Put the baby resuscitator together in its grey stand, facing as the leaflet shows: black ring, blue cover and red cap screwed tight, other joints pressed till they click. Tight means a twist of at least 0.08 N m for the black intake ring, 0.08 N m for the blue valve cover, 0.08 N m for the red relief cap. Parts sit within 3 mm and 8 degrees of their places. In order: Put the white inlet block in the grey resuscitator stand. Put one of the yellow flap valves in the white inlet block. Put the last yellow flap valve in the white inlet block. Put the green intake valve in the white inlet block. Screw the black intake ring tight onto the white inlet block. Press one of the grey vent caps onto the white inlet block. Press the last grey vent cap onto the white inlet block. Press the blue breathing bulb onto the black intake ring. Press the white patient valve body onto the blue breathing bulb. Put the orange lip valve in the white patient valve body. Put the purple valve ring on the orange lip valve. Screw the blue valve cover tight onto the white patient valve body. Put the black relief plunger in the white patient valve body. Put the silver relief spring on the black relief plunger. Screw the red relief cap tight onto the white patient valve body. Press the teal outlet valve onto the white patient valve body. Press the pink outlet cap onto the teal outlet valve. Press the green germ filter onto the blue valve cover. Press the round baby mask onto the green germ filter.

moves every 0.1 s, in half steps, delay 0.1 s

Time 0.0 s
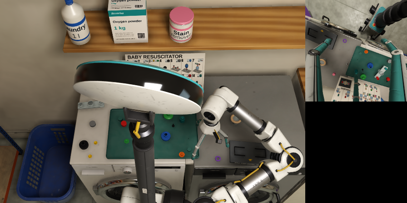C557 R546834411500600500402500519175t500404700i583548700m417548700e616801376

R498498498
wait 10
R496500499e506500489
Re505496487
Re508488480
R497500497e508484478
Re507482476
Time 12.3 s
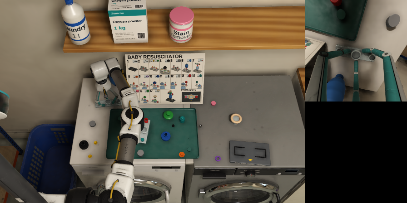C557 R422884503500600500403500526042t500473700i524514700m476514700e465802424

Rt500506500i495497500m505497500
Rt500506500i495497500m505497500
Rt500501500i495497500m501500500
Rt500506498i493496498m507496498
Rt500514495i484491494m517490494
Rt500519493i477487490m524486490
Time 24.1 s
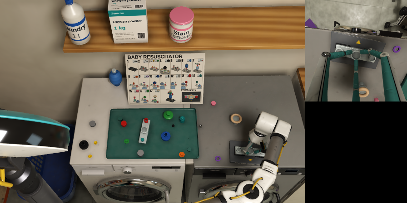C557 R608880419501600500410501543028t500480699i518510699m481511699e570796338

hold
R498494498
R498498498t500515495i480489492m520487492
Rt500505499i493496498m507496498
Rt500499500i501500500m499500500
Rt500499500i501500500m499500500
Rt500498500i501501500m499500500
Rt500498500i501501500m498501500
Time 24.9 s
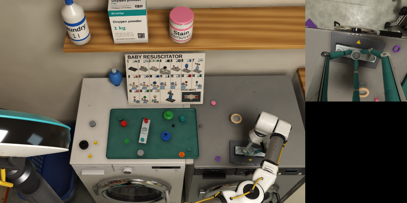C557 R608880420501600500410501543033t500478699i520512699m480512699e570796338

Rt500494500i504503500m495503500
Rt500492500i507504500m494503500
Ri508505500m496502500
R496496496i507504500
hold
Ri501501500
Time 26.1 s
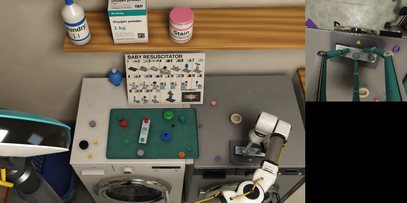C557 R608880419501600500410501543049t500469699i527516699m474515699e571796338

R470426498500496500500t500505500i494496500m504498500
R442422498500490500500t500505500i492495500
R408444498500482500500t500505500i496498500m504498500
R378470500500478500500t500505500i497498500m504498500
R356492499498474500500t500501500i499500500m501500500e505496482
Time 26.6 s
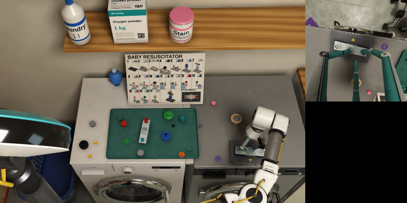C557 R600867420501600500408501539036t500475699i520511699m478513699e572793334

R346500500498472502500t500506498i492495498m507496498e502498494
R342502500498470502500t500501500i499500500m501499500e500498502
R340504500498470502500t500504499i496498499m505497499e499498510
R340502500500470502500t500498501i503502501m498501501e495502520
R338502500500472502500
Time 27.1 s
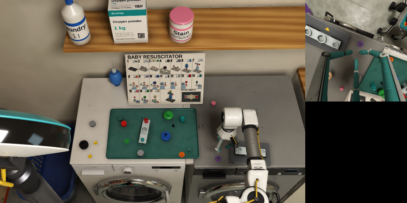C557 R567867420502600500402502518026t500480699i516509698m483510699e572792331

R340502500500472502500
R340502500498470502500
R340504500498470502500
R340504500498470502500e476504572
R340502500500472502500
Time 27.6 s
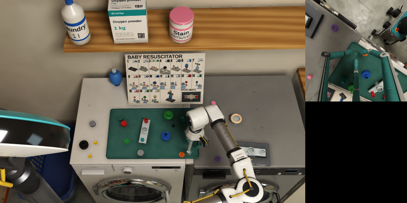C557 R531868421501600500400501495029t500479699i518510699m482511699e569793342

R342502500500470502500
R342502500500470502500
R342504500500470502500
R340502500500472502500
R340502500500472502500e424508603
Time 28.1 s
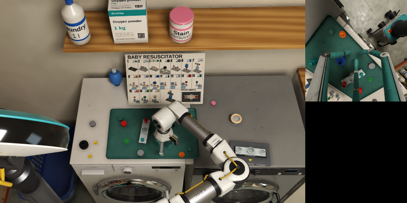C557 R496869422501600500404501472029t500479699i518510699m482511699e560795362

R340502500500472502500
R340502500500470502500
R340504500500470500500
R342504500500470500500
R342504500500470502500
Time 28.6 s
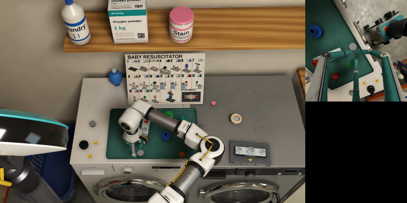C557 R460870423500600499413500451029t500479699i518510699m482511699e540797386

R342502500502472502500e378504572
R342502500502472502500e372502564
R342502500502472502500e369502554
R352506499500472502500
R366510500500474502500
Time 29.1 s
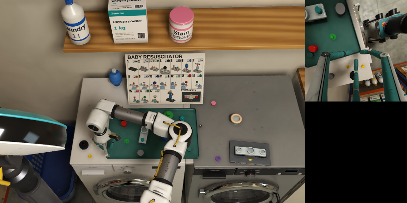C557 R425872423500600499426500433029t500479699i518510699m482511699e510798403

R396530499502480500500
R424548499502486502500
R458552499
R482542499
R496524498
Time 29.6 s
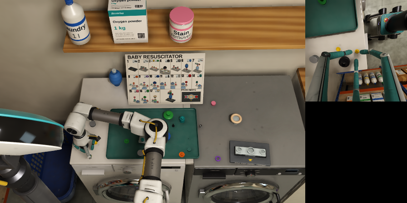C557 R402879424500600499436499423029t500479699i518510699m482511699e490802408

hold
hold
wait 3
R500500498
hold
hold
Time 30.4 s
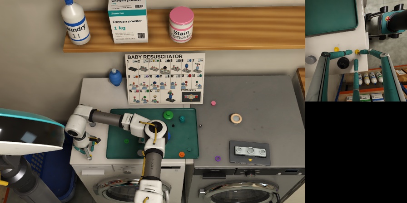C557 R402882424499600500436499423029t500479699i518510699m482511699e490804408

hold
R500508494
R499518492500500498500
R499524492
R498520494
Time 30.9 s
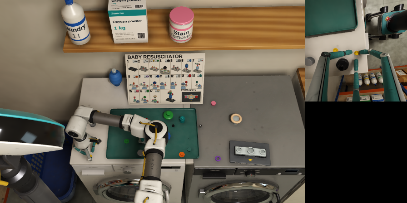C557 R403885423500600500436500423029t500479699i518510699m482511699e490805408

R498512496
hold
hold
Rt500502500i499499500m502499500
Rt500504500i497498500m503498500
Rt500505500m503498500
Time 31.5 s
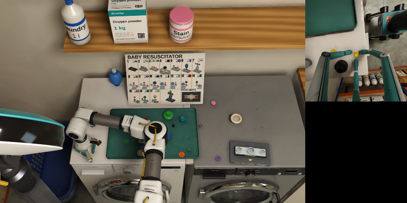C557 R403887423500600500436500423027t500480699i517510699m483510699e490807407

Rt500504500i497498500m503498500
Rt500504500i497498500m503498500
Rt500504500i497498500m503498500
Rt500504500i497498500m503498500
Rt500504500i497498500m503498500
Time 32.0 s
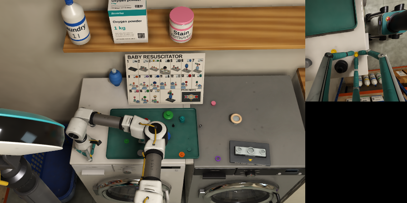C557 R403887423500600500436500423014t500487699i512507699m487507699e490807407

Rt500504500i497498500m503498500
Rt500505500i497498500m504498500
Rt500501500i500501500m501500500
Rt500504498i495497498m505497498
Rt500508496i490494495m510493495
Ri490494496
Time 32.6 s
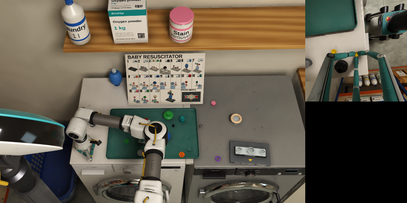C557 R403887423500600500436500423008t500491699i510506699m490506699e490807407

Rm510494496
Rt500506498
R498494498
R498476498
R502452498
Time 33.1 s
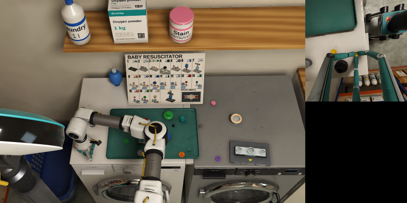C557 R403887423500600500436500423007t500492699i510505698m490506699e490807407

R522428499
R548418499
R586436499
R616462499
R640482499500500498500i490496497
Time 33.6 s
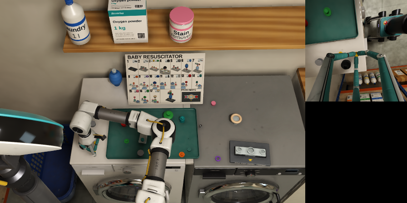C557 R413873423500600500436500423007t500492699i510505698m490506699e498799407

R650488498
R654490496
R656492496
R656492498e629488418
R654492498e621486410
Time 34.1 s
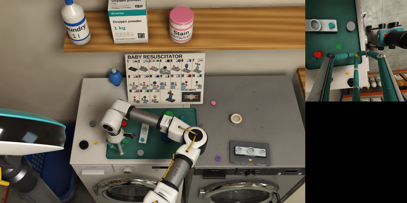C557 R447870423500600500436500423007t500492698i509505699m490506699e528798395

R654492498e610486405
R654490498
R654490498
R654490500
R656492498
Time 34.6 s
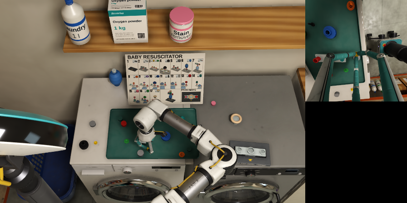C557 R483869423500600500436500423007t500492699i509505699m490506699e553795373

R656492498
R656492498
R654490498e544490405
R654490500e535490416
R654490498e529486422
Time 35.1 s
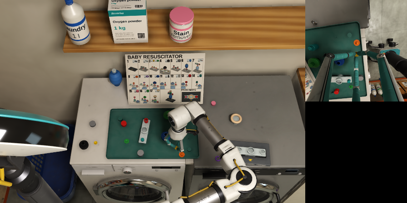C557 R518868423500600500436500423007t500492699i509505699m490506699e566794351

R656492498500502500500
R656490498
R656490500
R654490498
R654490498
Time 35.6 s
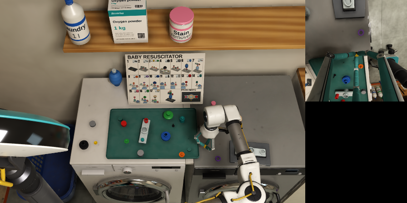C557 R554866423499600500436499424007t500492699i509505699m490506699e571792336

R652490498
R644492499t500505499i489496496m511495496
R630498498
R602520498
R572540497
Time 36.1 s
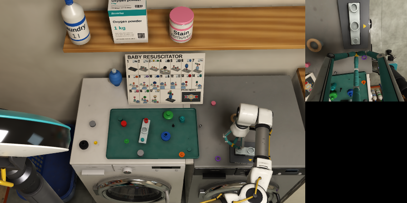C557 R587866423499600499435499424007t500492699i509505699m491506699e572792334

R538548500
R516540499
R502524498
R498508498502500498500
hold
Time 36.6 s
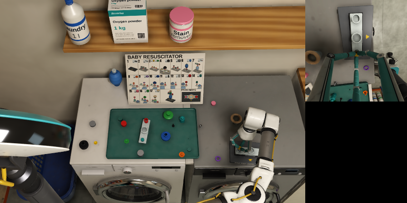C557 R594874423500600500436500424007t500492699i509505699m491506699e571794336

hold
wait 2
R496496496
R496494496
hold
Ri490496496m510494496
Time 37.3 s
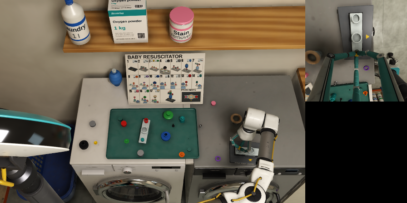C557 R594874423500600500436500424007t500492699i509505699m491506699e571794335

hold
hold
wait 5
R496504496
R496508494
R496512492
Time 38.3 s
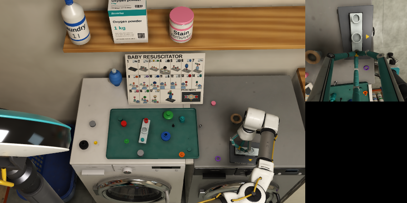C557 R594874423500600500436500423007t500492699i509505699m490506699e571794335

R498510494500496500500
R498506496500476500500
R498502498500456500500
R496498500500440500500e499494510
R496498500500434500500
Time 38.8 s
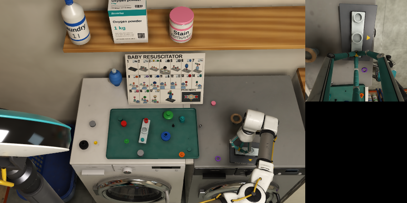C557 R594877422500600500445500416007t500492699i509505699m490506699e571795335

R496498500502432500500
R494498496502432500500
R496498494500434500500
R498498494500434500500
R500498498500432500500
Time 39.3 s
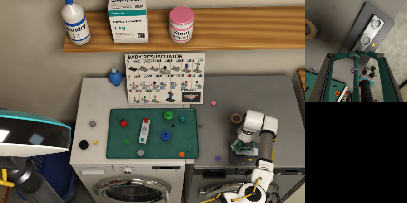C557 R593877422500600500494500400007t500491699i509505699m490506699e571794335

R500498498500432500500
R498498500500432500500
R494500500500438500500
R494498498502456500500
hold
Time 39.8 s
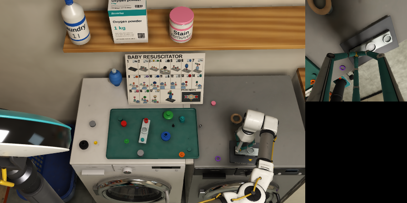C557 R594878422500600500544500410007t500491699i509505699m490506699e571794336

hold
hold
hold
Rt500503499i495498498m505497498
Rt500501500i500500501m500500501
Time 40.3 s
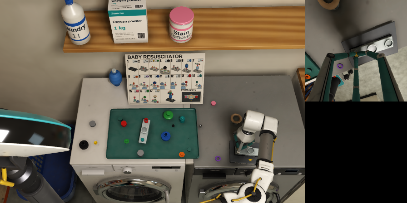C557 R593878422500600501553501415007t500492699i509505699m490506699e571794335

Rt500499500i501500500m499500500
Rt500498500i501501500m499501500
Rt500497500i501501499m498501499
Rt500497500i502502500m498501500
Rt500493500i505503500m495503500
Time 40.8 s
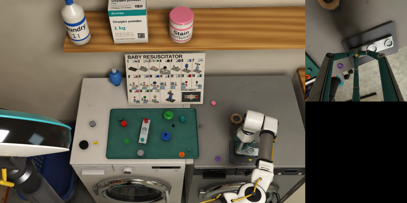C557 R593878422500600501553501415012t500489699i511506699m488507699e571794335

Rt500494500m496502500
Rt500495500
Rm499500500
hold
hold
R496476498i501500501
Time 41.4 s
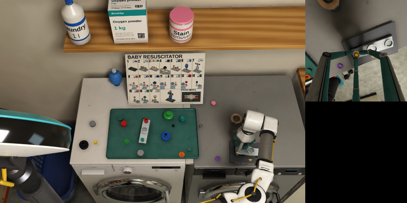C557 R593878422500600501553501415024t500481699i515509699m484509699e571794335

R490454499t500498500i503501501m498502501
R468434502
R438432504i502501500m498501500
R404452508
R376476510498498500500
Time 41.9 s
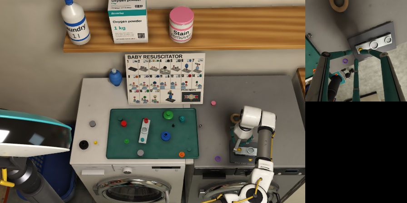C557 R587868423500600501553501415029t500479700i518511700m482511700e572792334

R358496511
R351502513
R347502514e490502537
R345502514e489502541
R345504514e485502549
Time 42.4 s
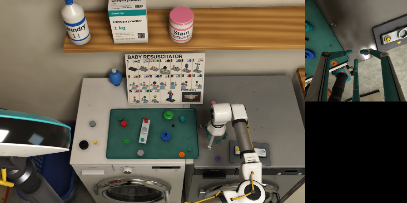C557 R555867426500600500553500415030t500479700i519511700m481511699e571793337

R345506514e480502561
R345502516e476506566
R345502514500498500500e470510572
R345502514e465512576
R347504514e459508581
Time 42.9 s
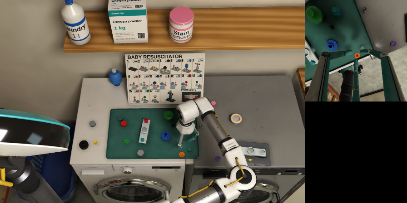C557 R521868430500600500554500416030t500479700i519511700m481511699e566793351

R347504514e449506587
R347504514
R347502514
R347502514
R347502514
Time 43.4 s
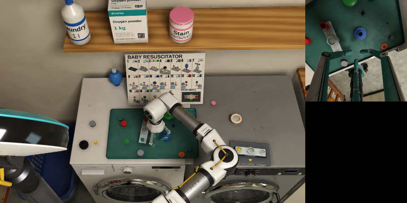C557 R487870434501600500554500416030t500479700i519511700m481511699e553795372

R345504514500498502500
R345504514e403506582
R345504514
R347502514
R347502514
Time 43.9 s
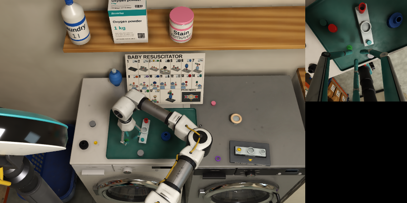C557 R452871438500600500555500416030t500479700i519511700m481511699e532796393

R347504514
R349504514
R359506513
R375510512502498500500
R402530508
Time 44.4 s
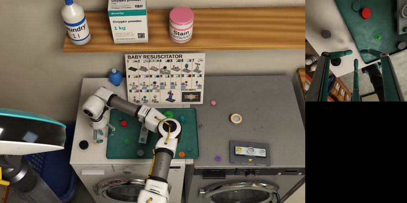C557 R419872442500600499555499416030t500479700i519511700m481511699e503798406

R432548504
R464552500
R484542499
R496524498
hold
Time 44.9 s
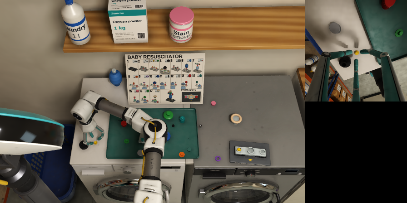C557 R408882443500600500555500417030t500479700i519511700m481511699e489803408

hold
hold
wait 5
R500508494
R499518492
R499524492
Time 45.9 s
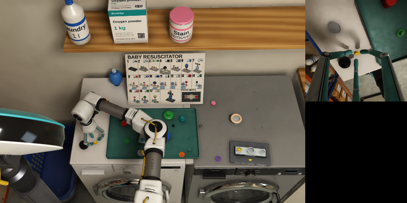C557 R408883443500600500555500417030t500479700i519511700m481511699e490804408

R498520494
R498512496
hold
hold
Rt500503500i497498500m502499500
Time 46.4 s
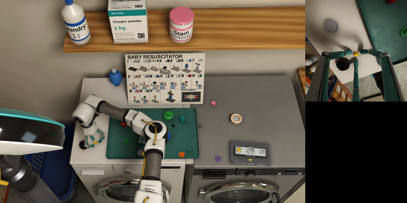C557 R408887442500600500555500417030t500479700i519511700m481511699e490806408

Rt500505500i495497500m504498500
Rt500505500m504498500
Rt500505500i495497500m504498500
Rt500505500i495497500m504498500
Rt500505500i495497500m504498500
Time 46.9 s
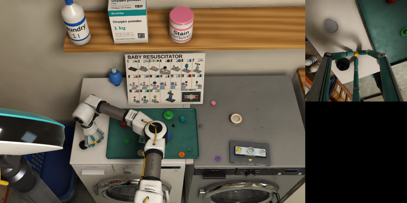C557 R408887442500600500555500417016t500486699i512507700m486508699e490806408

Rt500505500i495497500m504498500
Rt500505500i495497500m504497500
Rt500502499i497498499m502499499
Rt500505497i492496496m507496497
Rt500508496i489494494m511494495
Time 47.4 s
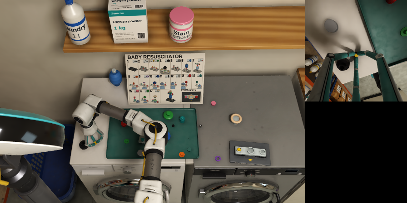C557 R408887442500600500555500417009t500490700i509505700m489507700e490806408

hold
Rt500507498i490495496
hold
R498494498m510493496
R500476498
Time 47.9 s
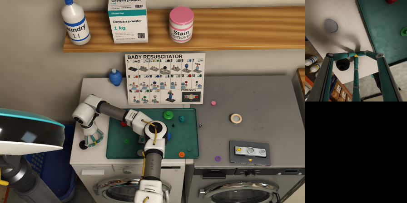C557 R408887442500600500555500417007t500491699i508504699m490506699e490806408

R502454498
R522430497
R546418493
R581434489
R611460485
